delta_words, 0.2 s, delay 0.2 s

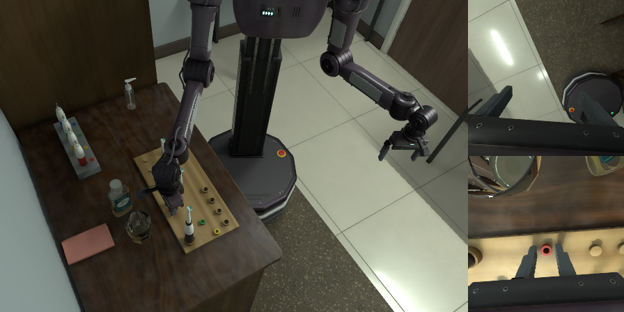R -126 1230 681, 0 100 0, -52 0 85, 30. L 661 1150 869, 0 100 0, -100 0 -4, 110. Base. Camera 1256, 6 80 59, 100 -7 0

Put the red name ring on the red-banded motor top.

R down 4 tipaway 0 close 22 L tipaway 0 B500500500
